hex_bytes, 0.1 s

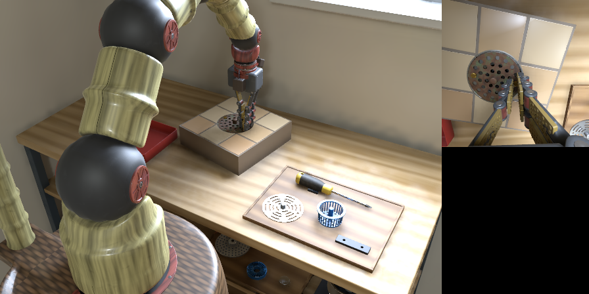R 48 757 1208, 0 100 0, 86 0 -51, 7. Base. Camera 849, -2 57 82, 100 3 0

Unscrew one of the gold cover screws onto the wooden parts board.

7EB81E78680480F81AF4F800800800
